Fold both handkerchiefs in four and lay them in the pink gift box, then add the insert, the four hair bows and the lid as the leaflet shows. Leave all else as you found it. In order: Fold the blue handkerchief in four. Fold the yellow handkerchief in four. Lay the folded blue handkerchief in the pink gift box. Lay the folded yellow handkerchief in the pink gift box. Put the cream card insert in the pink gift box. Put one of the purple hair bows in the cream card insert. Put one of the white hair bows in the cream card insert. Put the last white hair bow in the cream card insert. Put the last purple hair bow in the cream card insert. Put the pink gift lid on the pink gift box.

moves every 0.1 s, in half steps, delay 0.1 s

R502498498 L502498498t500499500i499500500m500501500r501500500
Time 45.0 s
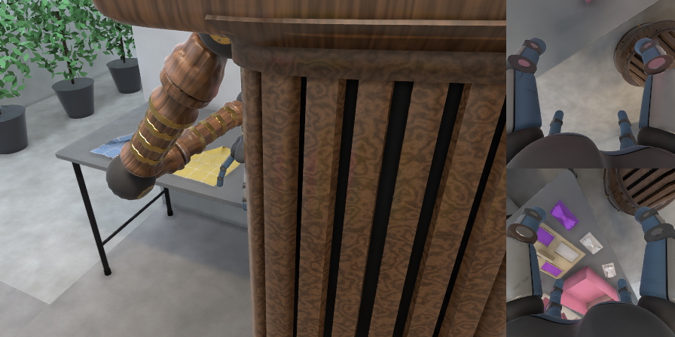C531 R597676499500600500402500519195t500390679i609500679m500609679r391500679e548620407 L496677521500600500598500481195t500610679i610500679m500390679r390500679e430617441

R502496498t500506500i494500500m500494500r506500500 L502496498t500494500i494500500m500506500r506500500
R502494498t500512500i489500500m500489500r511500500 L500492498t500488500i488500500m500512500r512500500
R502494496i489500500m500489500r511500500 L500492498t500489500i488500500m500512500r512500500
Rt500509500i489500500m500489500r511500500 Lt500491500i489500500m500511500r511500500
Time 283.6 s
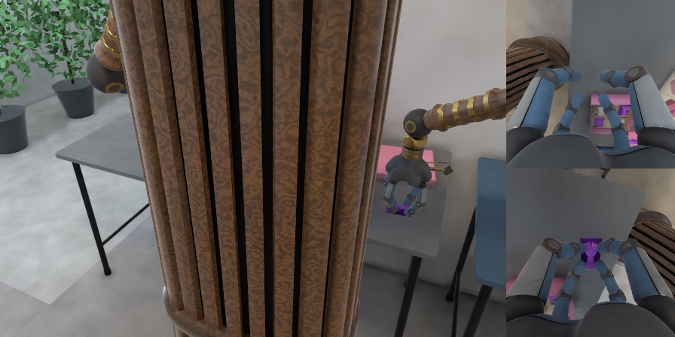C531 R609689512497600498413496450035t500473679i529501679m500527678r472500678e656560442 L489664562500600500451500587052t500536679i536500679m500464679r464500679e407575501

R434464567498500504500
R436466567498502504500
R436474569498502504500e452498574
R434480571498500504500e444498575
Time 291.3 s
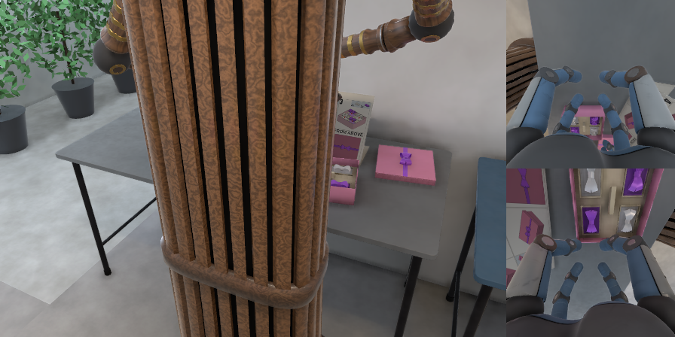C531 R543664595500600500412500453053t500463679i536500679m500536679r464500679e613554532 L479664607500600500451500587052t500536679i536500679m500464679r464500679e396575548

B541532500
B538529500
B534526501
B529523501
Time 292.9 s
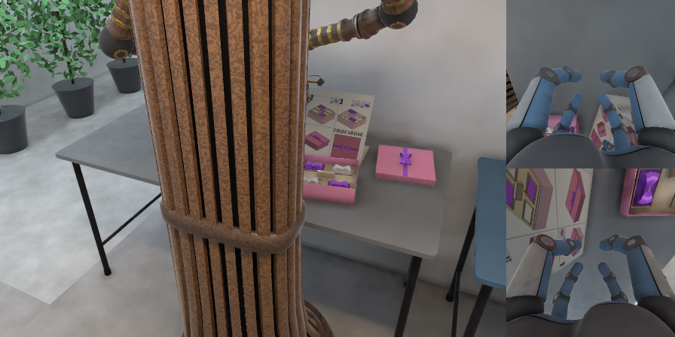C531 R535664629500600499412500453053t500463679i536500679m500536679r464500679e606554563 L471664640500600500451500587052t500536679i536500679m500464679r464500679e389575578

R527498483500510500500t500496500i504500500m500504500r496500500
R553498473500520500500t500494500i506500500m500507500r493500500
R576500464500528500500i506500500
R588500457500534500500e565508441
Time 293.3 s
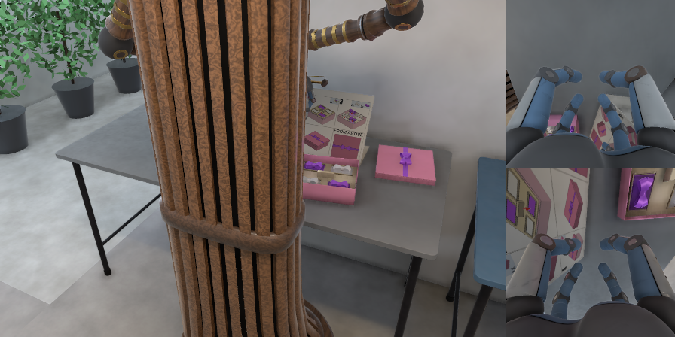C531 R543664625500600500408500462061t500459679i540500679m500540679r460500679e615556556 L471664640500600500451500587052t500536679i536500679m500464679r464500679e389575578

R595498453500538500500e567506435
R595498453500538500500e564506431
R593500453500538500500e556506431
R593500453498538500500
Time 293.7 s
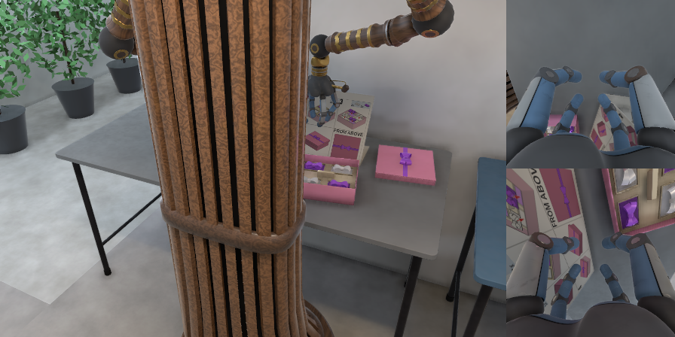C531 R564664616500600500401500490065t500458679i543500679m500543679r457500679e630557539 L472664640500600500451500587052t500536679i536500679m500464679r464500679e389575578

R593498453498536500500
R595500453500536500500
R595500453500538498500
R593500453498538500500e536498432
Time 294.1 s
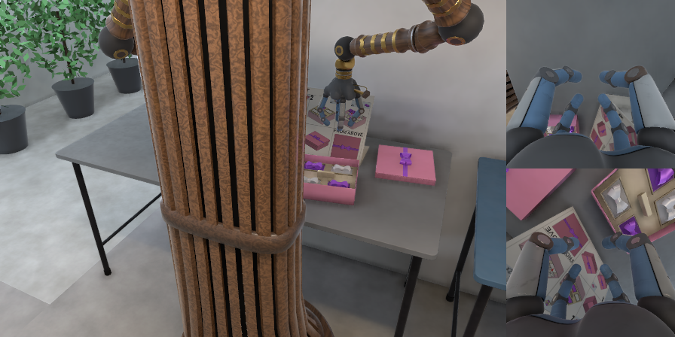C531 R585664606499600501402499519066t500458679i543500679m500543679r457500679e640559521 L471664640500600500451500587052t500536679i536500679m500464679r464500679e389575578

R594500455498536500500
R594500457498536500500
R592506465500538498500
R592512473500538498500
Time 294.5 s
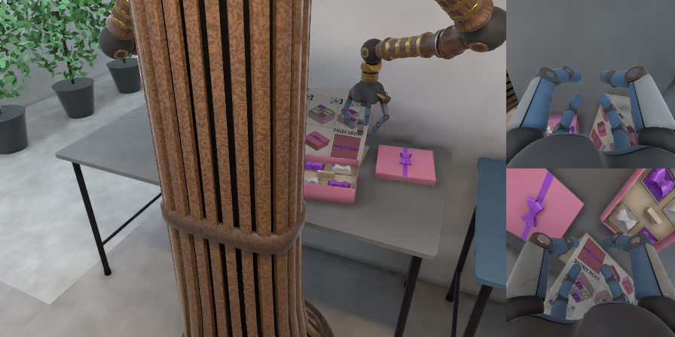C531 R606665597499600500411499546066t500458679i543500679m500543679r457500679e646558505 L472664640500600500451500587052t500536679i536500679m500464679r464500679e389575578

R591520485500536500500
R590526495500536500500e497506486
R588534507500538498500e492508504
R587538517500538498500
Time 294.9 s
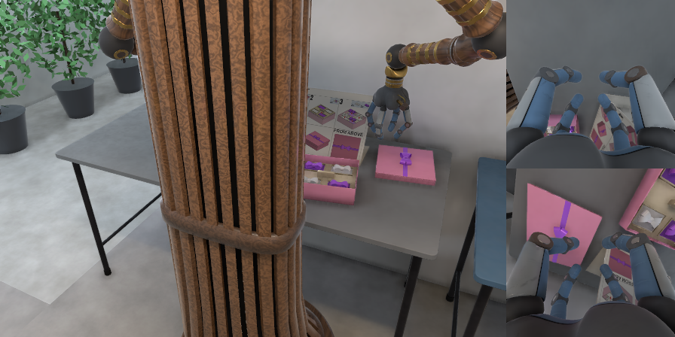C531 R626670594499600500428499570066t500458679i543500679m500543679r457500679e646560500 L472664640500600500451500587052t500536679i536500679m500464679r464500679e389575578

R585542522500536500500
R581544522500534498500
R559544515500524498500
R530540508502514498500
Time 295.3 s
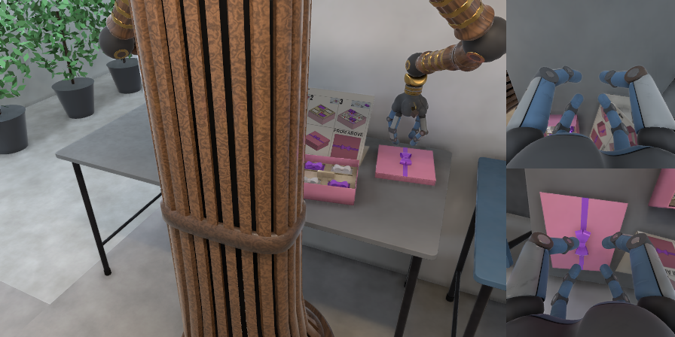C531 R644680599499600499449500586066t500458679i543500679m500543679r457500679e641564506 L472664640500600500451500587052t500536679i536500679m500464679r464500679e389575578

R510522503
hold
R498498498
hold
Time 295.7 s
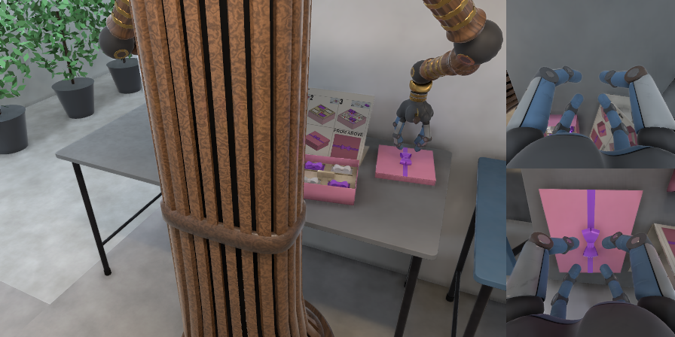C531 R647684600500600500453500588066t500458679i543500679m500543679r457500679e640565507 L472664640500600500451500587052t500536679i536500679m500464679r464500679e389575578

hold
hold
hold
R498498500
R496498502
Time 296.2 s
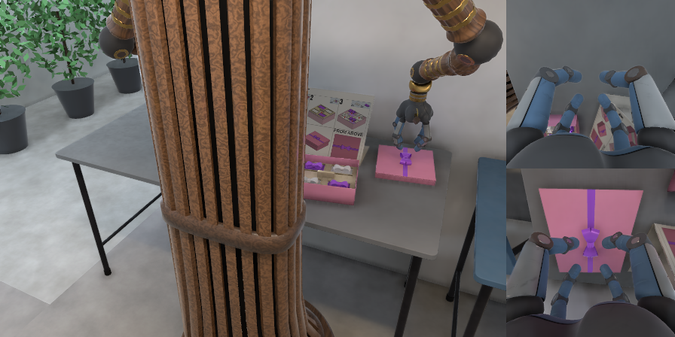C531 R647684600500600500453500588066t500458679i543500679m500543679r457500679e640565507 L472664640500600500451500587052t500536679i536500679m500464679r464500679e389575578

hold
hold
hold
R500520498500502500500
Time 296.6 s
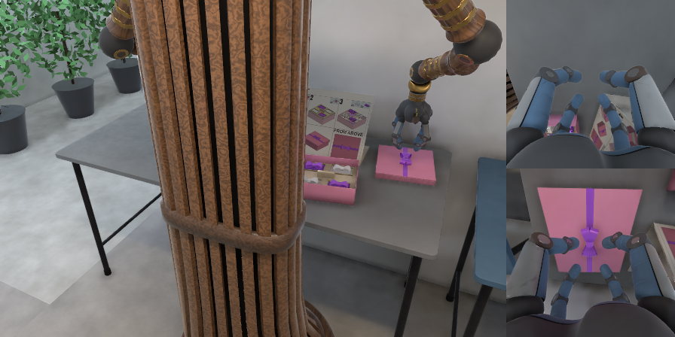C531 R646684600500600500453500588066t500458679i543500679m500543679r457500679e640565508 L472664640500600500451500587052t500536679i536500679m500464679r464500679e389575578

R502544500
R500552500e476514537
R500548500500502498500
R500542498
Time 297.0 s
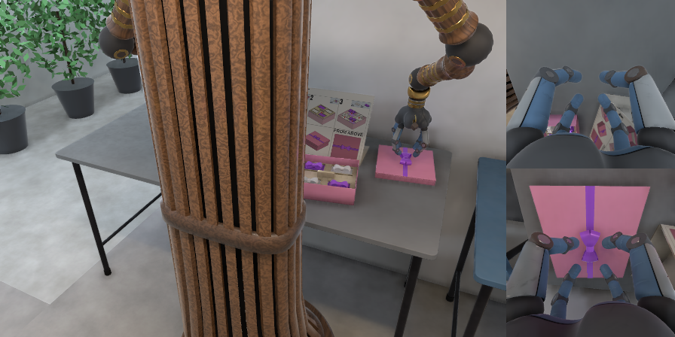C531 R647694601500600500454500589066t500458679i543500679m500543679r457500679e635568513 L472664640500600500451500587052t500536679i536500679m500464679r464500679e389575578

R498534498
R500518498
hold
hold
